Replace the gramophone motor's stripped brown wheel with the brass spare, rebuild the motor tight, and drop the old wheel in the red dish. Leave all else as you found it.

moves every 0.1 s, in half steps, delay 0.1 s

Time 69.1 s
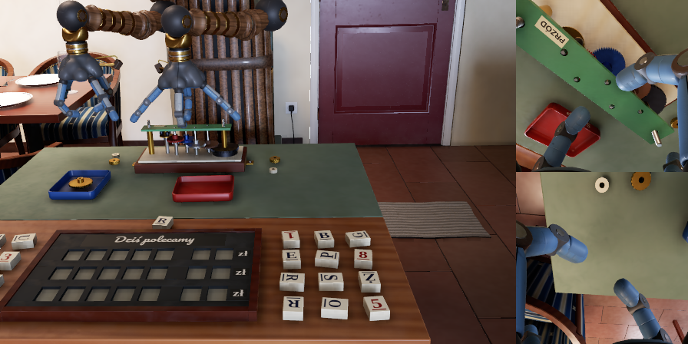C522 R372609645500600500429500429048t500466663i646500657m500534663r354500657e422550735 L448614626501600501504499600048t500534663i646500657m500466664r355500658e512548708

R492494502500512500500 L503516501
hold
hold
hold
hold
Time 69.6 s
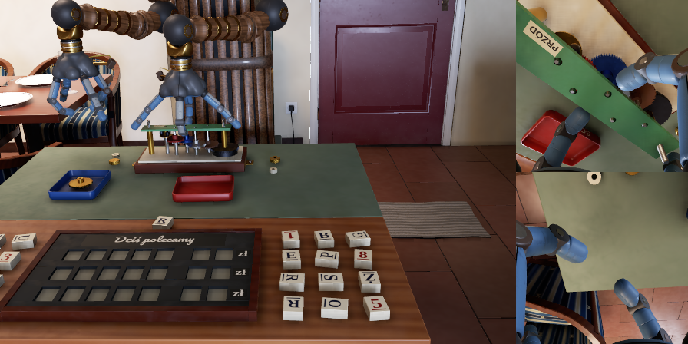C522 R370608645500600500422501437048t500466663i646500657m500534663r354500657e421550734 L448618626500600501505499600048t500534663i646500657m500466664r355500658e512548708

L503500501
R503498501
L504500501
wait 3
L501498504t500496500m500504499
L501498504500498500500
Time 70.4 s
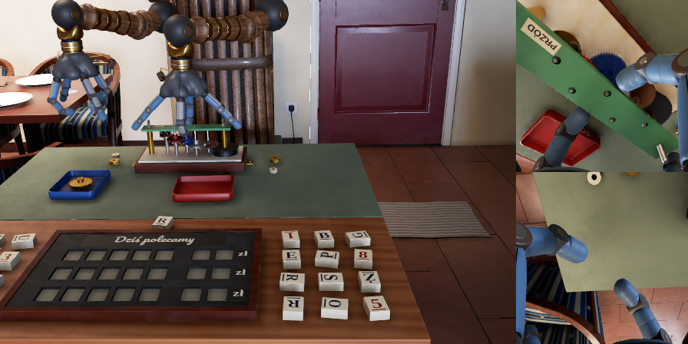C522 R370608645500600500422501437048t500466663i646500657m500534663r354500657e421550734 L448618626500600501505499600048t500534663i646500657m500466664r355500658e512548708

R503498503 L503498501
L502498499500502500500m500506500
L502498499498502501500t500504500m500505500
Lm500502500
L503498501500500500500t500494496i497500503m500511494r503500502
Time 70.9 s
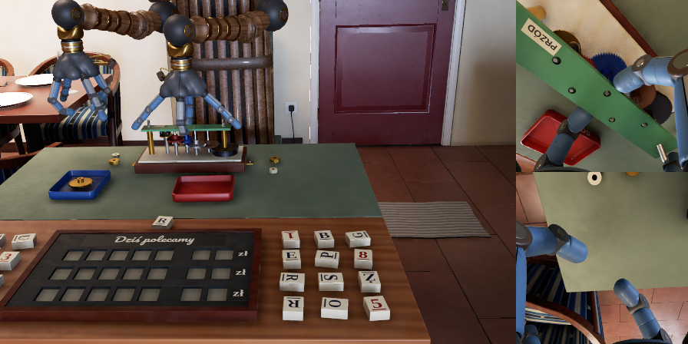C522 R370608645500600500422501437048t500466663i646500657m500534663r354500657e422550734 L448618626500600500505500600040t500531664i646500657m500472664r355500658e512548708

L501498502500502500500t500486492i493500506m500519487r508500506
Lt500481489m500526482r508500506
L503496503500500500500i492500506m500524482r508500506
L503480503i492500506m500524483r508500506
L503468501i492500506r508500506
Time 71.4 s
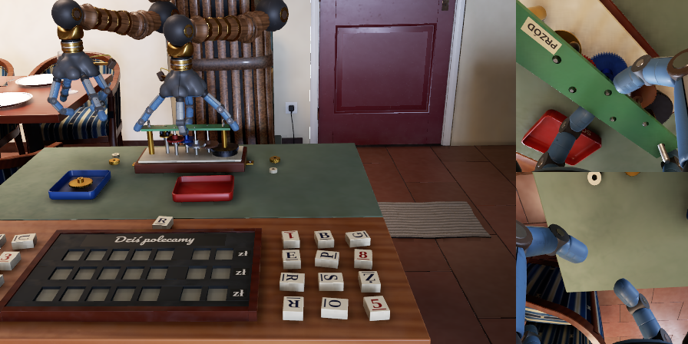C522 R370608645500600500422501437048t500466663i646500657m500534663r354500657e422550734 L448618626500600500505500600035t500530662i640500662m500475662r361500663e512548708

L501474502i492500506
Lr508500505
L503496501
hold
hold
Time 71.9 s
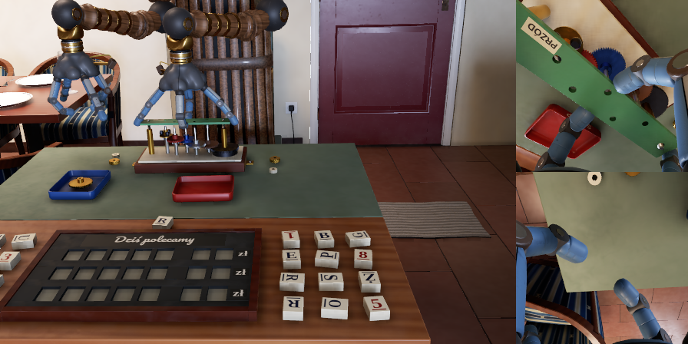C522 R370608645500600500422501437048t500466663i646500657m500534663r354500657e422550734 L448614626500600500505500600035t500530663i639500663m500475662r363500664e512548708

hold
L501478504
L505458503
L527454498
L553464496
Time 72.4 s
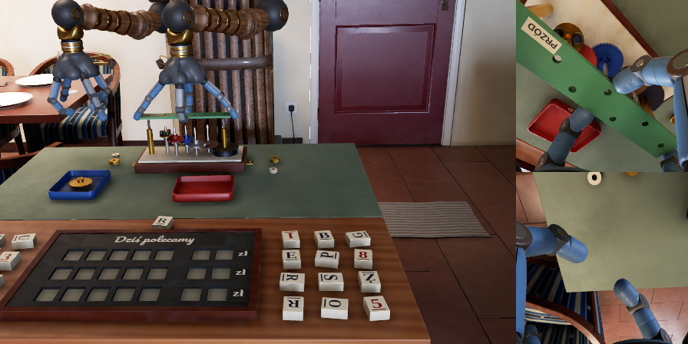C522 R370608645500600500422501437048t500466663i646500657m500534663r354500657e422550734 L449608626500600500505500600035t500530663i639500664m500475662r363500664e512548708

L574478495
R506498500 L586492493
R528498495 L598502492
R551496490 L603504488
R576496482e519498507 L608504488
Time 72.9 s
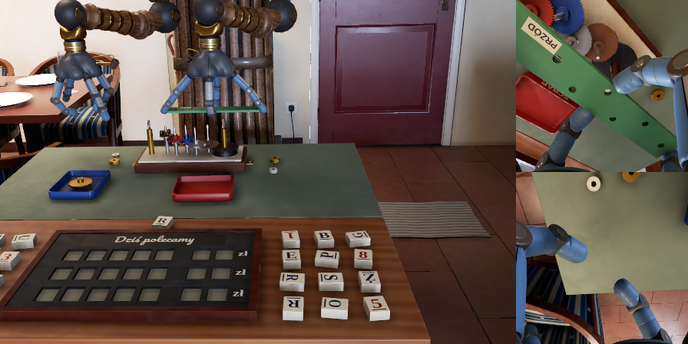C522 R374608644501600500422501437048t500466663i646500657m500534663r354500657e422550735 L471605624499600500505500600035t500530663i639500664m500475662r363500664e519550714

R593496476 L610504490
R600496476 L610504490
R600496476 L608506490
R600496476 L608508488
R598498477 L606510489
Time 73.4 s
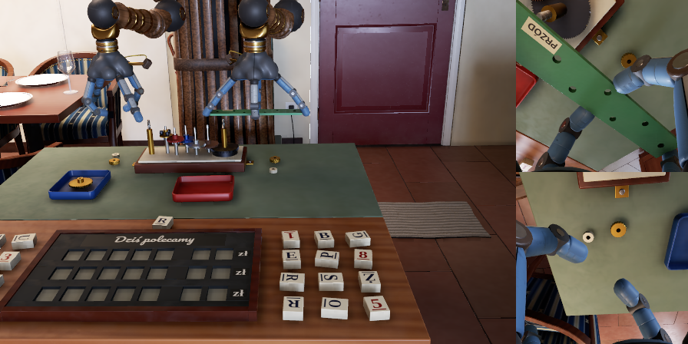C522 R399607637500600501422500437048t500466663i646500657m500534663r354500657e426550737 L501607620499600500505500600035t500530663i639500664m500475662r363500664e526551720

R596498478 L604522492
R595498476 L600534491
R591500477 L596546490
R584504481 L587556491
R565518486 L582566493
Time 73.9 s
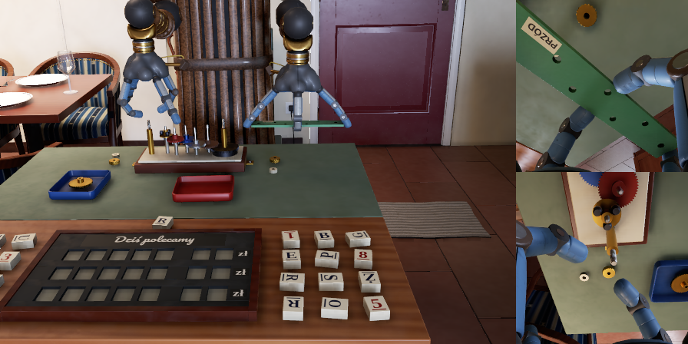C522 R425607630499600501422500437048t500466663i646500657m500534663r354500657e423550734 L529616617499600501505499600035t500530663i639500664m500475662r363500664e529551721

R543536490e498500488 L574570495
R522550495 L560560496
R504554501 L543542497
R499548503 L522520497
R497538503 L504504501
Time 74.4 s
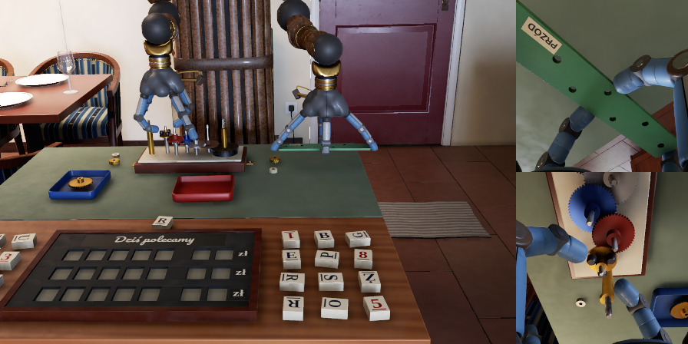C522 R433618628500600501422500437048t500466663i646500657m500534663r354500657e422550731 L546632615499600501505499600035t500530663i639500664m500475662r363500664e530550717

R499520503
R499506503
hold
hold
R498498501
R498498501500502500500
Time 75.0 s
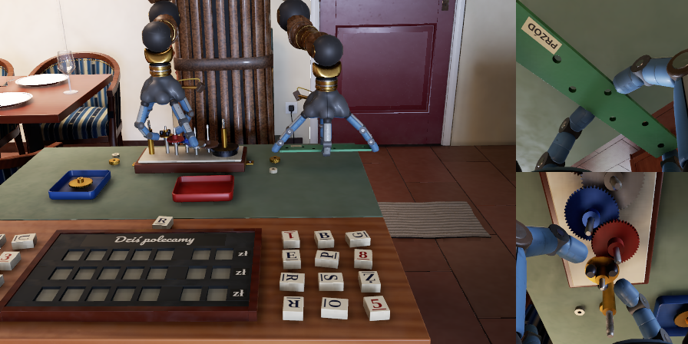C522 R433623628500600500422500437048t500466663i646500658m500534663r354500657e422550732 L546633615500600500505500600035t500530663i639500664m500475662r363500664e530550717

hold
L496496501
hold
hold
hold
R497498503500498500500t500504500m500495500
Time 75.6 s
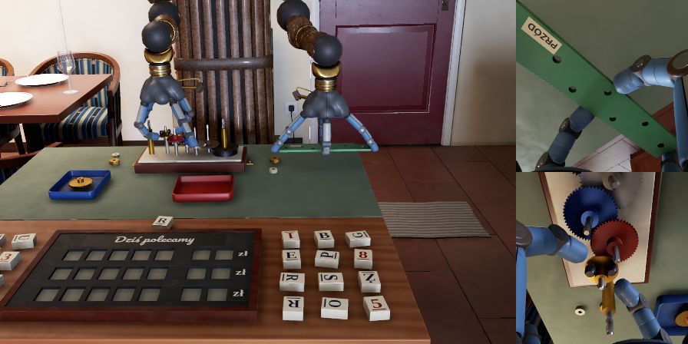C522 R433622628500600501422501438048t500466663i646500658m500534663r354500657e422550732 L545632615500600500505500600035t500530663i639500664m500475662r363500664e530550717

hold
Rt500504500m500495500
Rm500495500
R498500501t500503500m500495500
Rt500506500m500495500
